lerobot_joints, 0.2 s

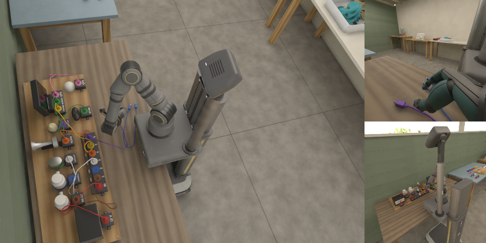R joints 48 38 45 138 -67 84 -125, 248 -168 79, 14 -67 -73, -98 -21 1, 16, tips 13 19 104, 13 59 105, 5 37 63. Torso joints 577. Base. Camera 423 656 1556, -30 -40 -87, -93 32 17
{"j1.pos": 48.2, "j2.pos": 37.6, "j3.pos": 44.9, "j4.pos": 137.6, "j5.pos": -66.6, "j6.pos": 83.5, "j7.pos": -124.9, "grip.pos": 20, "thumb_x.pos": 13.2, "thumb_y.pos": 19.2, "thumb_z.pos": 104.5, "index_x.pos": 12.7, "index_y.pos": 59.4, "index_z.pos": 105.3, "middle_x.pos": 5.4, "middle_y.pos": 36.8, "middle_z.pos": 62.5, "t1.pos": 577.4, "forward.pos": 0.0, "left.pos": 0.0, "turn_left.pos": 0.0}

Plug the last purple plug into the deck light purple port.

{"j1.pos": 43.6, "j2.pos": 42.9, "j3.pos": 38.4, "j4.pos": 140.3, "j5.pos": -78.5, "j6.pos": 82.1, "j7.pos": -117.6, "grip.pos": 20, "thumb_x.pos": 13.2, "thumb_y.pos": 19.1, "thumb_z.pos": 104.2, "index_x.pos": 12.2, "index_y.pos": 59.7, "index_z.pos": 105.4, "middle_x.pos": 5.3, "middle_y.pos": 37.1, "middle_z.pos": 62.6, "t1.pos": 577.5, "forward.pos": 0.1, "left.pos": -0.1, "turn_left.pos": 0.0}
